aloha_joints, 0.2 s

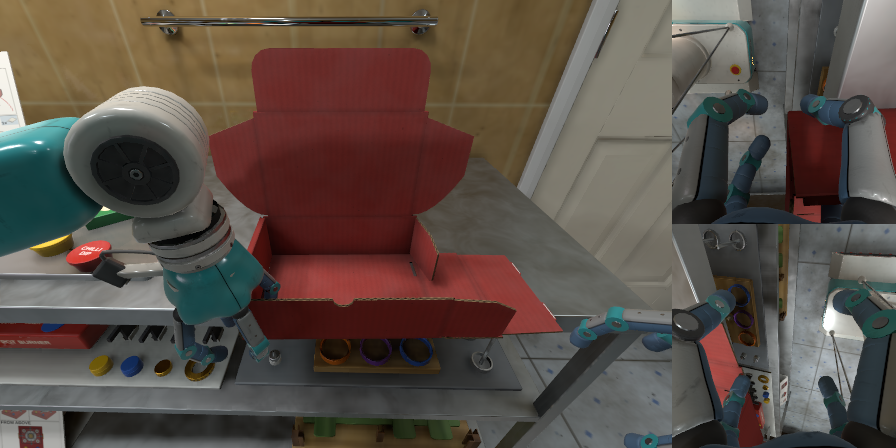R joints 26 74 -61 141 40 -67 -59, 287 -279 797, 25 13 -96, -70 71 -8, 100, tips 0 -57 123, 57 0 123, 0 57 123, -56 0 124. L joints 39 29 -56 112 47 -97 -61, 354 104 780, 5 -8 -100, 70 71 -2, 40, tips 0 27 123, 27 0 123, 0 -27 123, -27 0 123. Torso joints 445. Base. Head 0 34. Camera 165 0 1056, 82 0 -57, 0 -100 0
[0.676, 0.505, -0.981, 1.947, 0.815, -1.693, -1.071, 0.32, 0.000, 0.027, 0.123, 0.027, 0.000, 0.123, 0.000, -0.027, 0.123, -0.027, 0.000, 0.123, 0.450, 1.288, -1.060, 2.452, 0.699, -1.178, -1.033, 0.79, 0.000, -0.057, 0.123, 0.057, 0.000, 0.123, 0.000, 0.057, 0.123, -0.056, 0.000, 0.124, 0.445, 0.000, 0.000, 0.000, -0.001, 0.600]

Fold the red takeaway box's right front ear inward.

[0.703, 0.511, -0.954, 1.989, 0.854, -1.743, -1.045, 0.32, 0.000, 0.026, 0.123, 0.027, 0.000, 0.123, 0.000, -0.027, 0.123, -0.027, 0.000, 0.123, 0.449, 1.289, -1.060, 2.452, 0.699, -1.178, -1.033, 0.79, 0.000, -0.057, 0.123, 0.057, 0.000, 0.123, 0.000, 0.057, 0.123, -0.056, 0.000, 0.123, 0.445, 0.000, 0.000, 0.001, -0.001, 0.600]
